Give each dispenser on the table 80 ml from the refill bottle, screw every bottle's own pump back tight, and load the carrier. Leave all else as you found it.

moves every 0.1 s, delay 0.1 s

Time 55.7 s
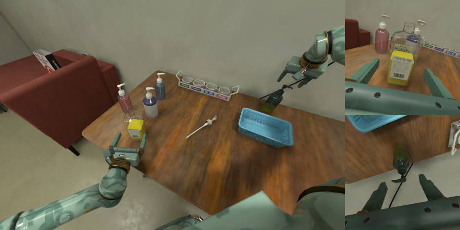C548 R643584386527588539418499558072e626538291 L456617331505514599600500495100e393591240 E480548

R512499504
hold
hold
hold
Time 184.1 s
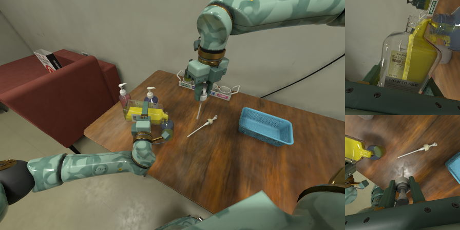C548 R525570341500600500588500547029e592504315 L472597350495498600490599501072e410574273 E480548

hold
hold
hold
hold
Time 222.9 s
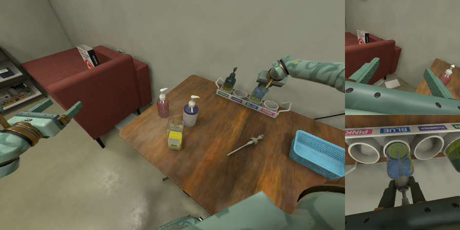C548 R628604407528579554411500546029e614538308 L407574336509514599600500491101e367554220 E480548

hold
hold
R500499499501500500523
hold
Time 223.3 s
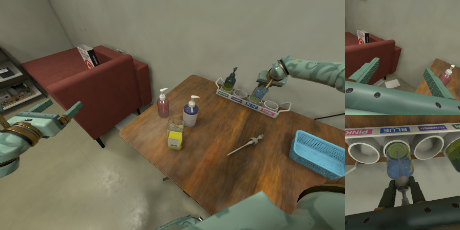C548 R628604407528579554411500546029e614538308 L407574336509514599600500491101e367554220 E480548

hold
hold
R500500500
R500499500
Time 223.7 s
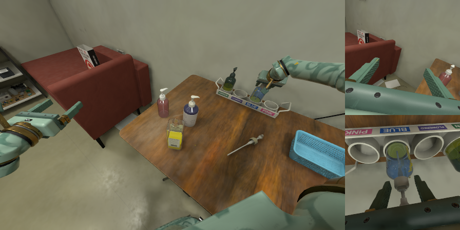C548 R629604407528578555411500546052e615538307 L407574336509514599600500491101e367554220 E480548

R500496500
R500486500
R499474499
R497463498499501500500
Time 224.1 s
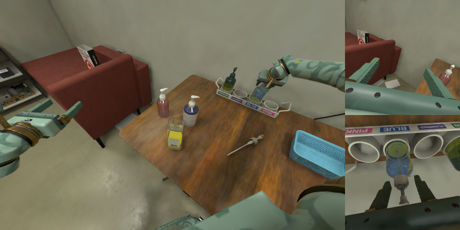C548 R628602407528579555411500546052e615538307 L407574336509514599600500491101e367554220 E480548

R493457497499503501500
R482463493497508502500
R470475488496513503500
R458487483494518504500
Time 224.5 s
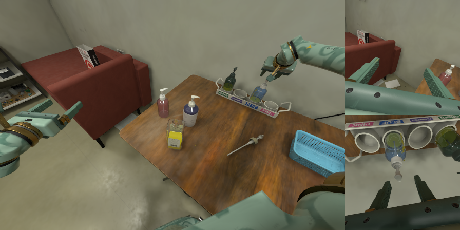C548 R623585404530581551415499553052e616532305 L407574336509514599600500491101e367554220 E480548

R451496480493521505500e484485515
R447500478492523507500
R445501478492524508500
R444501478493524508500
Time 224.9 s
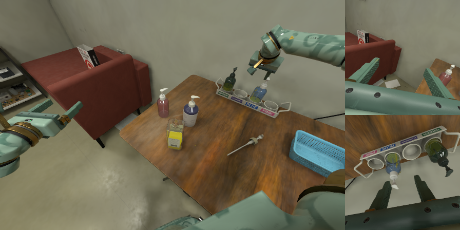C548 R606583397535586536431498573052e611528310 L407575336509514599600500491101e367554220 E480548

R443501478494523508500
R443501477495523509500
R443501477495524510500
R442501478496524510500
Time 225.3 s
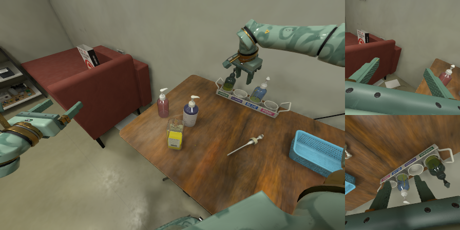C548 R579583387532594515463498593052e599524319 L407575336509514599600500491101e367554220 E480548

R441501479497523510500
R442501479498523510500e480500511
R441501479499523511500e481500510
R441501480500523511500e484503508
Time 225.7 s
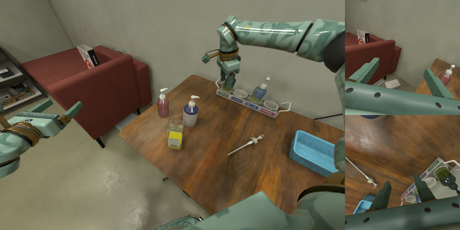C548 R556584379521598503496498600052e591524323 L407575336509514599600500491101e367554220 E480548

R441501480501523511500e484508509
R444501481501523510500
R448501482502521510500
R458501486502517508500
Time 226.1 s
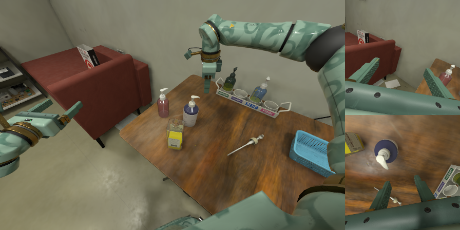C548 R535584372509600500524498597052e586526326 L407574336509514599600500491101e367554220 E480548

R471501491501511506500
R484501495500506503500
hold
hold
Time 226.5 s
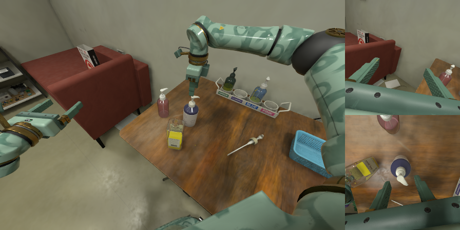C548 R522584368501600501541499591052e582529328 L407575336509514599600500491101e367554220 E480548

R500499499500500501500
hold
R500500499500500500504
R500500500500494500500
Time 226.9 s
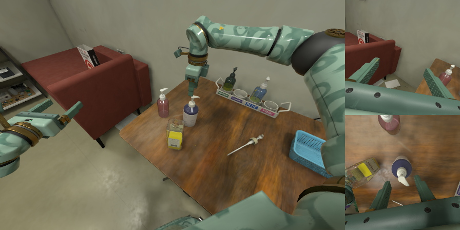C548 R521584368500600501541499591052e582529328 L407574336509514599600500491101e367554220 E480548

R500500500500487500500
R501500499500475500500
R501501499500463500500
R500502499499455500500
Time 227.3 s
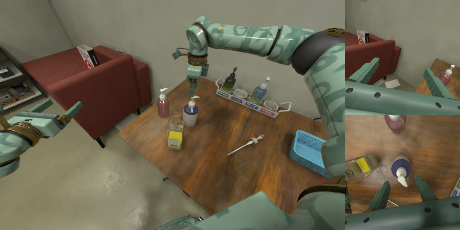C548 R522584368500600501516499599056e582528327 L407574336509514599600500491101e367554220 E480548

R500501499499451500500
R500501499500449500500
R500501499500448501500
R501502499499449500500
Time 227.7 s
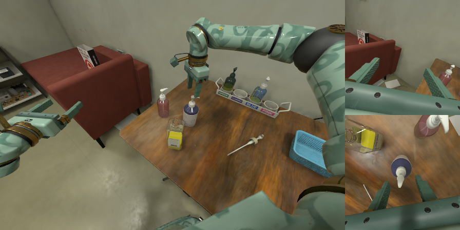C548 R521585367500600501447500585056e582527327 L407574336509514599600500491101e367554220 E480548

R501502499499449500500
R500501499500448500500
R500501499500448501500
R501501499500449501500
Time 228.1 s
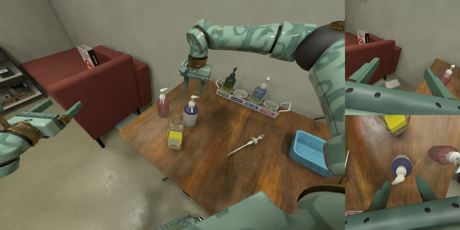C548 R522586367500600500406500535056e582526327 L407575336509514599600500491101e367554220 E480548

R501502499500449500500
R500501499500448500500
R500502499500449500500
R500504499500452500500
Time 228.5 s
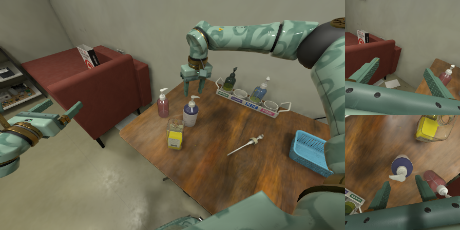C548 R522587367500600500407500462056e582524327 L407574336509514599600500491101e367554220 E480548

R501509499499457500500
R500518499499467501500
R500527499500479501500
R501531499500490500500
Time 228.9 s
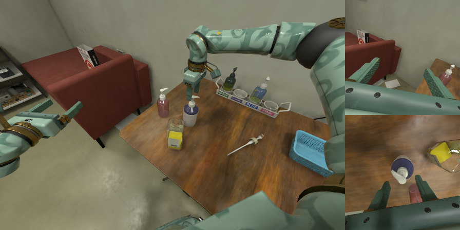C548 R522593367500600500449500414056e582527327 L407574336509514599600500491101e367554220 E480548

R501530499
R500522499
R500512500
R500505500
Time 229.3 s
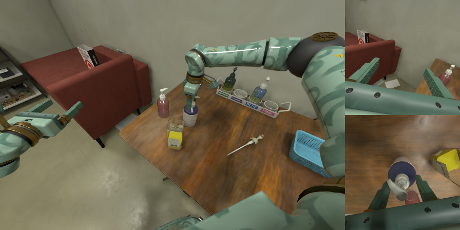C548 R522603367500600499454500411056e581531328 L407575336509514599600500491101e367554220 E480548

R500501500501500500468
hold
R501499499
R501500499
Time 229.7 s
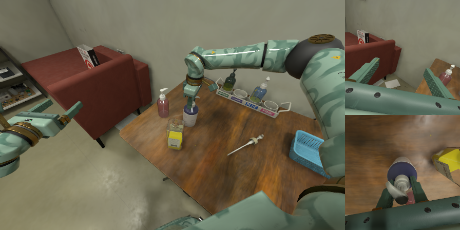C548 R522604367500600500454500411030e581532328 L407574336509514599600500491101e367554220 E480548

hold
R500500500500500500494
hold
hold
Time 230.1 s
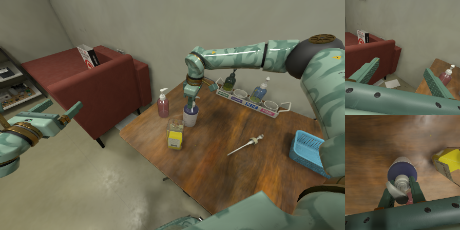C548 R522604367500600500454500411030e581532328 L407574336509514599600500491101e367554220 E480548

R500494500500502500500
R500489500500505500500
R499484501500515501500
R499483502500525500500e499490499
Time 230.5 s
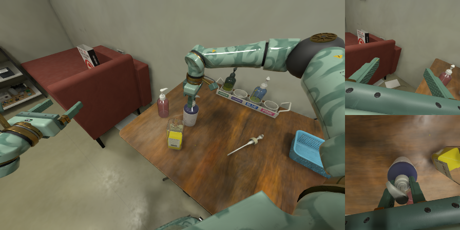C548 R522603367500600500451500413030e581531328 L407575336509514599600500491101e367554220 E480548

R498488504500537500500
R496494504500545500500
R496498504500549500500
R497498504500550499500
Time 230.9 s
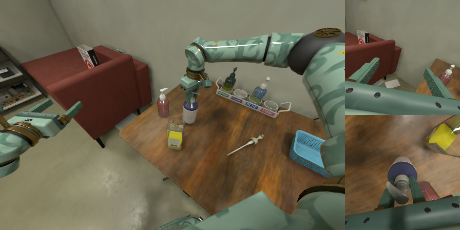C548 R521598369499600500411499455030e580530328 L407574336509514599600500491101e367554220 E480548

R497499504500551499500
R496499504501551499500
R496498504501550500500
R497498504500550500500
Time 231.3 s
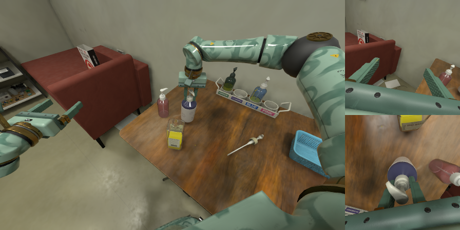C548 R519598370500600500402500518030e578531329 L407574336509514599600500491101e367554220 E480548

R497498504500551500500
R496498504500551500500
R496499504500550500500
R497499504500551499500
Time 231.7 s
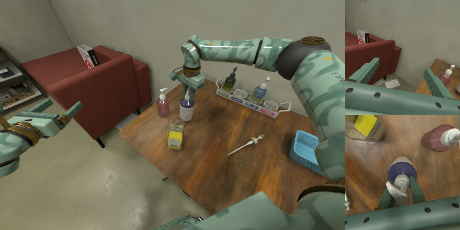C548 R518597372499600500439500579030e576534330 L407574336509514599600500491101e367554220 E480548

R497498504500551499500
R497498504501551500500
R497498503501547500500
R497499503500543500500
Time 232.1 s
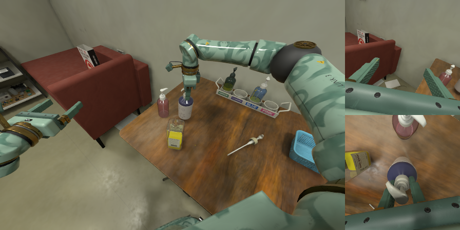C548 R516597374500600500517500599030e574537330 L407574336509514599600500491101e367554220 E480548

R497499502500533500500
R498498501500522500500
R500498501500511500500
hold
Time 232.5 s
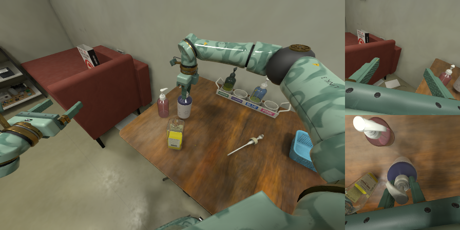C548 R515597375500600500555500584030e573538331 L407574336509514599600500491101e367554220 E480548

hold
hold
B497498497
B489492489
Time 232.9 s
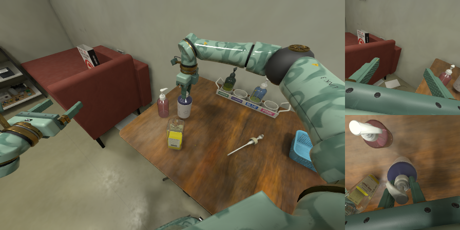C548 R515597375500600500557501582030e573538330 L407574336509514599600500491101e368554220 E480548

B477485478
B466479468
B460475462
B459474460
